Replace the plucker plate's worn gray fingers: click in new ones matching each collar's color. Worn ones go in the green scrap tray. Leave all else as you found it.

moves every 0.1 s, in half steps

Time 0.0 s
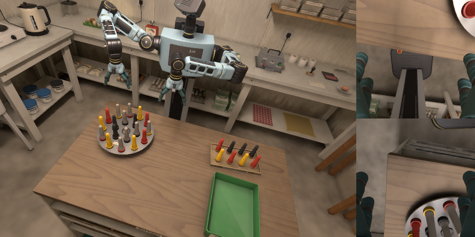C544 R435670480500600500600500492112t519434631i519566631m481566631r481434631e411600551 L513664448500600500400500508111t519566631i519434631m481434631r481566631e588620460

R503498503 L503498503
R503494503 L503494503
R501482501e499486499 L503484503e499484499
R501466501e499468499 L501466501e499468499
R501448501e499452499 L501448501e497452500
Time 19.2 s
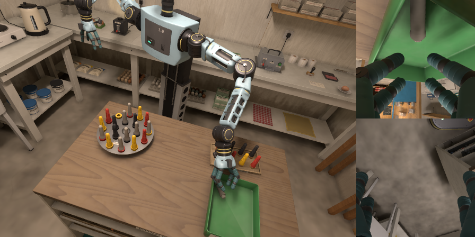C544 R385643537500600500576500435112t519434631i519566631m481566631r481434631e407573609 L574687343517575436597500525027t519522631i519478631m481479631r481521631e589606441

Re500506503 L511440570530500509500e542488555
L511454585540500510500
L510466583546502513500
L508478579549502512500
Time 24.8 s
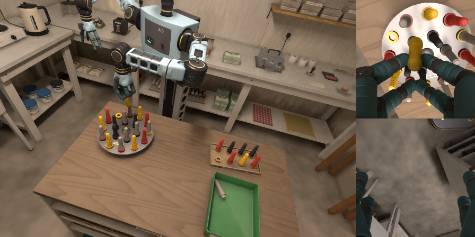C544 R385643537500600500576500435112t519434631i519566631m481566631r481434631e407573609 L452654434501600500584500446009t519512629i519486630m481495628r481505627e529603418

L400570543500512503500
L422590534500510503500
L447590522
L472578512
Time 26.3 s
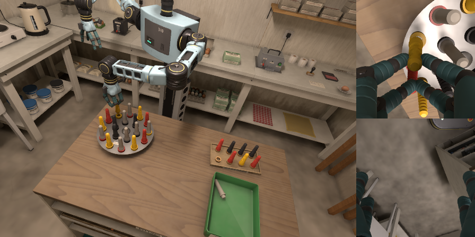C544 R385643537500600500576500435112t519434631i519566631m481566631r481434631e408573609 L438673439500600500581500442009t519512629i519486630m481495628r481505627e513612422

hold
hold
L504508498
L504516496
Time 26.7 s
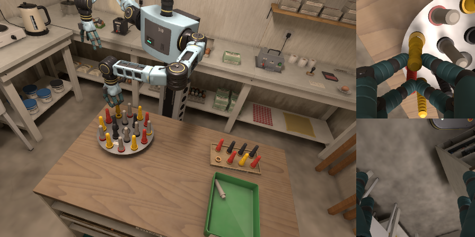C544 R385643537500600500576500435112t519434631i519566631m481566631r481434631e408573609 L438674439500600500581500442009t519512629i519486630m481495628r481505627e513612422

L505524494
L506524497
L506522500
L504520501
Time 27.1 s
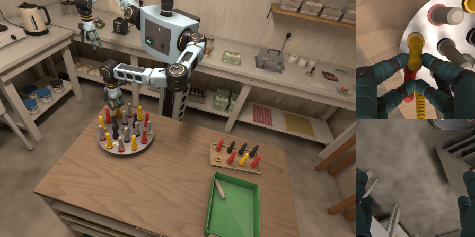C544 R385643537500600500576500435112t519434631i519566631m481566631r481434631e408573609 L439678439500600500581500442009t519512629i519486630m481495628r481505627e514613422

hold
hold
hold
hold
L503508500t500473484i500542468m500533473r500467473
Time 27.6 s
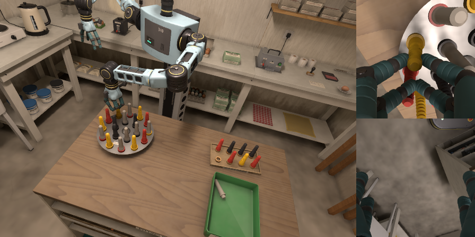C544 R385643537500600500576500435112t519434631i519566631m481566631r481434631e408573609 L439679439500600500581500442010t519512630i519486630m481495628r481505627e514614423

L503518497t500469479i500546460m500537465r500463465
L503526497t500468478i500546458m500538463r500462464
L504530496
L504534496t500468478i500547457m500539462r500461462
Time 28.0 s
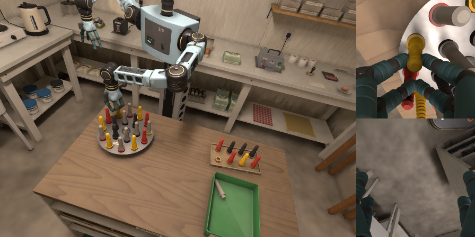C544 R385643538500600500576500435112t519434631i519566631m481566631r481434631e407573609 L439681439500600501581501442009t519512629i519487630m481496627r481505627e513615423

L503538494t500466475i500547456m500540459r500461460
L503538494i500548455m500540458r500460459
L503536494t500465476
L504524496
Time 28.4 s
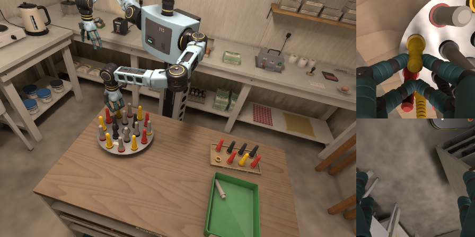C544 R386643538500600500576500435112t519434631i519566631m481566631r481434631e407573609 L439681439500600502581501442009t519512628i519487629m481496627r481505627e513616423

L503512497
L504502498
L503496500t500472484i500540470m500534471r500466471
Lt500490496i500516493m500514493r500487493
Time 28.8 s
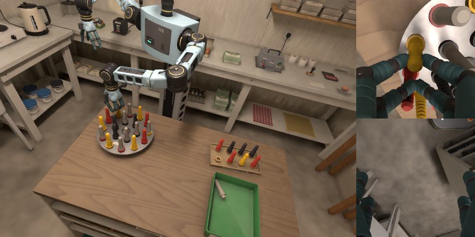C544 R385643538500600500576500435112t519434631i519566631m481566631r481434631e407573609 L439681438500600502581501442009t519512628i519486629m481496627r481505627e513615423

Lt500501500i500499500m500499500r500501500
L504500498497500500500t500503500i500497500m500497500r500503500
L503500500t500504500i500496500m500496500r500504500
hold
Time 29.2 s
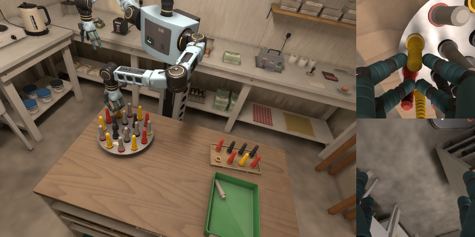C544 R385643537500600500576500435112t519434631i519566631m481566631r481434631e407573609 L439681438500600501581500442016t519515629i519483630m481493628r481508628e513615423

Lt500500499
Lt500501500m500492501r500508501
Lt500503502i500499501m500490502r500509502
Lt500504502i500498501m500491502r500509502
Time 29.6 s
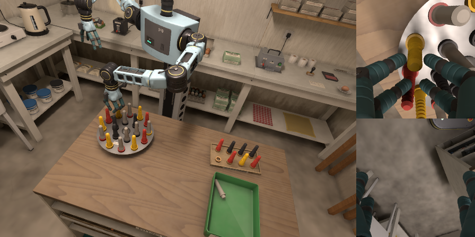C544 R385643537500600500576500435112t519434631i519566631m481566631r481434631e408573609 L439681438500600500581500442020t519518629i519481630m481485629r481515629e513615423

Lt500503502i500498501m500494502r500506502
Lt500502501m500496501r500504501
hold
hold
L504474501
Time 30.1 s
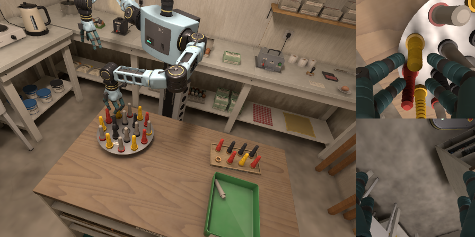C544 R385643537500600500576500435112t519434631i519566631m481566631r481434631e408573609 L439681438500600500581500442025t519521631i519479631m481479631r481521631e513615423

L507450501500504500500i500499500m500499500
L514438505500516500500
L522442509500528500500
L524458512500538500500
